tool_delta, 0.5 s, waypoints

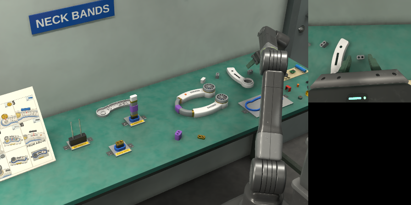R 490 1112 1945, -35 80 48, 81 1 59, 51. Base. Camera 1974, 0 57 82, 100 0 0

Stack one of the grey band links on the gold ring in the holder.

R486503542500500500500 B500500500
